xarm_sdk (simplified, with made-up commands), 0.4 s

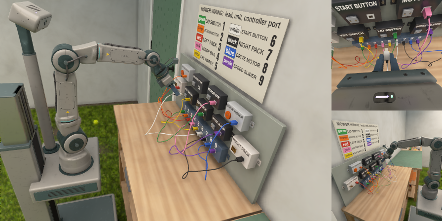R 573 28 1119, 62 -2 -78, -2 -100 1, 17. Base. Camera 196 -908 1562, 29 83 -48, 95 -29 7
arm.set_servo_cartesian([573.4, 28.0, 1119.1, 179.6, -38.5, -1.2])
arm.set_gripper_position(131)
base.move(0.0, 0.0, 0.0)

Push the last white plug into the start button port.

arm.set_servo_cartesian([659.8, 67.2, 1131.1, 179.5, -42.0, 0.6])
arm.set_gripper_position(0)
base.move(0.2, 0.0, 0.0)
